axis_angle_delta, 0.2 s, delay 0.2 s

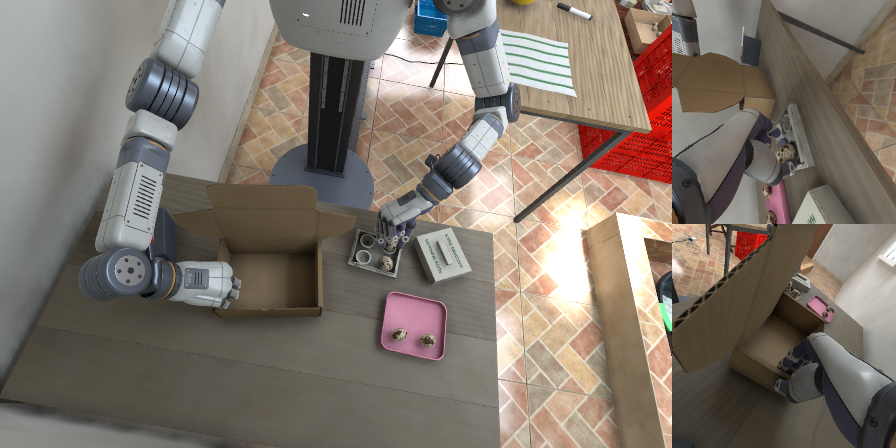R 643 -123 871, -13 -3 -99, -23 97 0, 4, tips 15 34 125, 21 53 126, 4 53 125, -13 54 120, -27 52 109. L 475 215 834, 56 10 -82, -18 98 0, 13, tips 15 -27 124, 16 -65 125, 7 -45 62, -10 -42 56, -22 -42 51. Base. Camera 819 74 1583, -44 1 -90, -16 98 9

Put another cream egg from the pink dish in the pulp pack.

right position: 0.0 0.0 0.0; gripper: 0.0; thumb: 0.3 2.3 -0.8; index: -0.2 -1.4 -0.6; middle: 0.0 -0.5 -0.3; ring: 0.0 0.0 0.0; little: 0.0 -0.2 -0.1
left position: 0.0 0.0 0.6; gripper: 1.3; thumb: 0.0 0.1 0.0; index: 0.0 -0.1 0.0; middle: 0.0 0.0 0.0; ring: 0.0 0.0 0.0; little: 0.0 0.0 0.0
